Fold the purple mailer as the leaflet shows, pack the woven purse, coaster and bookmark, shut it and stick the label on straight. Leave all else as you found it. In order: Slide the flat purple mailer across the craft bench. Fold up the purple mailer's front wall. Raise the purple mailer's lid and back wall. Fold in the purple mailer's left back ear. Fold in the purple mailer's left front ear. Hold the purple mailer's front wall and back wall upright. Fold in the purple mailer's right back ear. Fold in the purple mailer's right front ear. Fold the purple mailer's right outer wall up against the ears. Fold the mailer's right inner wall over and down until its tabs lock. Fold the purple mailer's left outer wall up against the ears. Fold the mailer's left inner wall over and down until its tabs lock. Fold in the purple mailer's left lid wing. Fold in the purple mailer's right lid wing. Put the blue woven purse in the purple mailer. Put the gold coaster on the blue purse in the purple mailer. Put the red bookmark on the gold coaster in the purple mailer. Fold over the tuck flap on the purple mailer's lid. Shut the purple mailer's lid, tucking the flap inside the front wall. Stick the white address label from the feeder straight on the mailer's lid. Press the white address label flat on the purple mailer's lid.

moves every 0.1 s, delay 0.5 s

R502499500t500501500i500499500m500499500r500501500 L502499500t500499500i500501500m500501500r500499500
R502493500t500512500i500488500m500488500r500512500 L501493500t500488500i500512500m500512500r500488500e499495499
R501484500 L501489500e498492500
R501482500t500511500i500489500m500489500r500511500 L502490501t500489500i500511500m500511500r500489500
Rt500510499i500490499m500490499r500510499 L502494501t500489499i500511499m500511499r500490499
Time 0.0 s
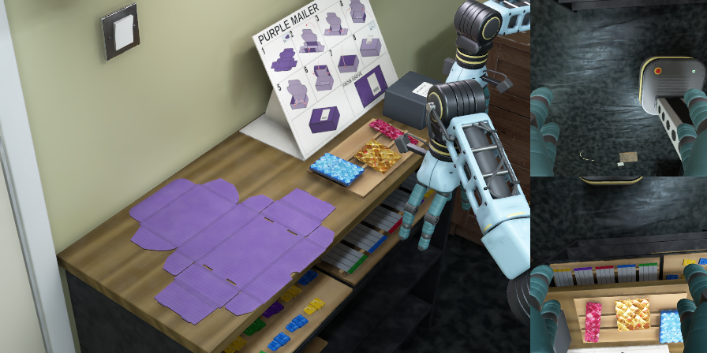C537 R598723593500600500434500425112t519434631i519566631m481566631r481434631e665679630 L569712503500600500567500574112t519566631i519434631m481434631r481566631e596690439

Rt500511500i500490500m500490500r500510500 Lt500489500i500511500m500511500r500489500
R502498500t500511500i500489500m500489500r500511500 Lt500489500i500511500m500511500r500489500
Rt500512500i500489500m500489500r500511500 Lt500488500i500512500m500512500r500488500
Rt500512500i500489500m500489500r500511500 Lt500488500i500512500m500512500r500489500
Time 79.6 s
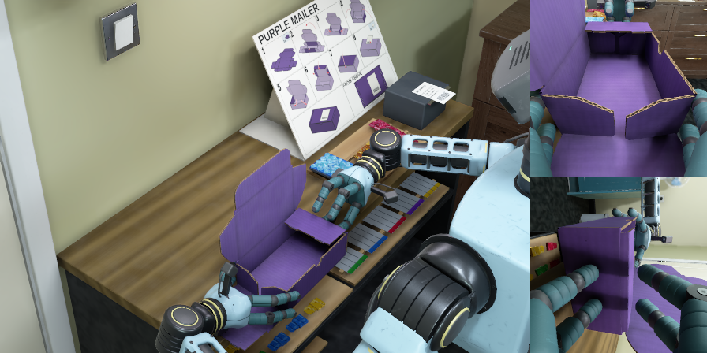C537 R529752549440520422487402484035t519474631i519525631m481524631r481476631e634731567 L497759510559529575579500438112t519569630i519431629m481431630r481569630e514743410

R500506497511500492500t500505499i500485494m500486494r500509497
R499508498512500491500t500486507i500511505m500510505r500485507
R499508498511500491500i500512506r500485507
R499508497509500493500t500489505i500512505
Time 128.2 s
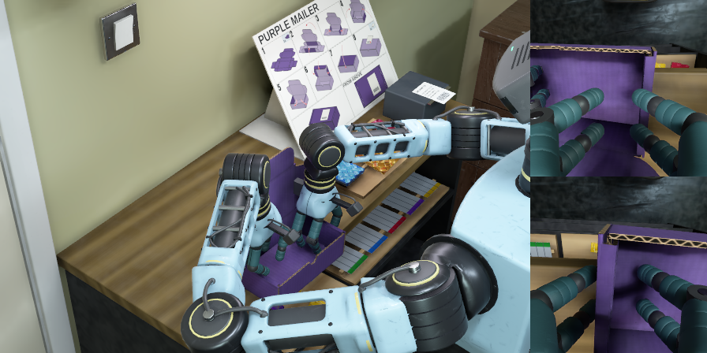C537 R524762546500600500443500418033t518476631i519524631m481525631r481476631e597715567 L499748517513598515436520426024t519519630i519478631m481477631r481519630e484707433

L499507499t500510503r500511503
L499503499t500511503r500512503
Ri500502502r500501500 L499495499t500512503r500512503
Rm500501501 L499489498t500512503r500512503
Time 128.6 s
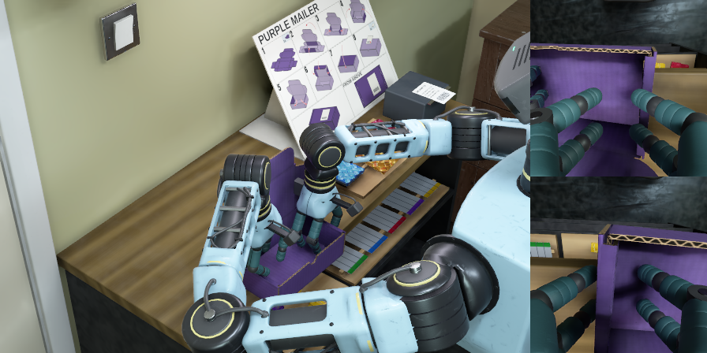C537 R524762546500600500443500418033t518476631i519525631m481525631r481476631e597715567 L499748517513598515436520426025t519519629i519477631m481477631r481518629e484707433

L498488498r500511502
Lr500505501
Lt500495499r500496499
Lt500492498r500493498
L501500500
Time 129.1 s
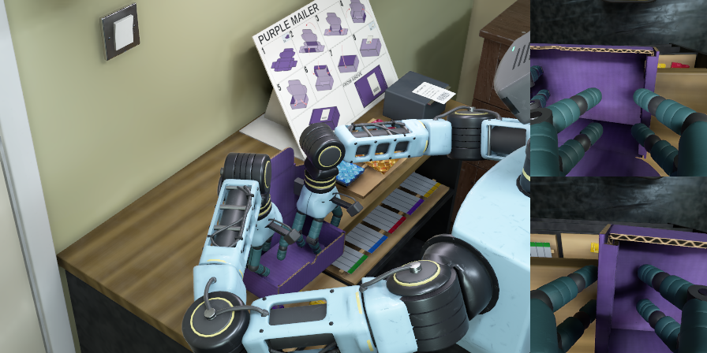C537 R524762546500600500443500418033t518476631i519525631m481525631r481476631e597715567 L499747517513598515436520426029t519523631i519477631m481477631r481523631e484706434

Ri500504501 Lr500496499
R502500500501503499500r500503499 L497497495505500496500t500502500i500497500m500497500r500501500
R502488500501509499500 L489491487513500488500
R502473500501511499500 L478485474521500482500t500502500
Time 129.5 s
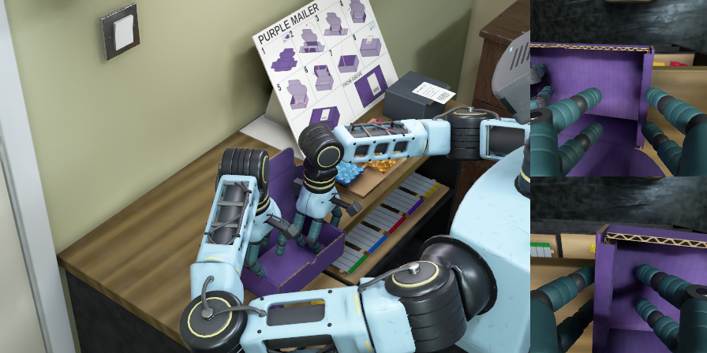C537 R524762546500600500443500418032t518476631i519523631m481524631r481475631e597715567 L499745517514598516436521426035t518529633i519477631m481477631r481529632e484706433

R501459498i500500499m500499500r500501500e493478506 L467484461526500478500
R501458497501504499500t500488500i500510499m500511499r500487500e493473507 L459485452527500478500
R500466497t500476500i500522499m500522499r500474500e493473506 L453488449526500479500
R496477494500501500500r500476500e491478502 L456491459521498480500
